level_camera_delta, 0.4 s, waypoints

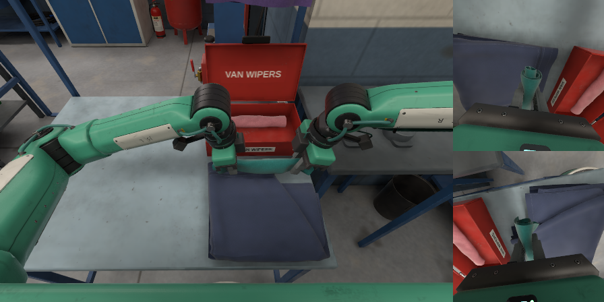R 179 452 323, -20 98 6, 1 7 -100, 16. L 16 452 324, 21 97 8, -1 -8 100, 19. Base. Head 0 50. Camera 575, 0 77 64, 100 0 0

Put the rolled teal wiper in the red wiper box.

R501500652506500500499 L502503651506499499498 B500500500 E500500
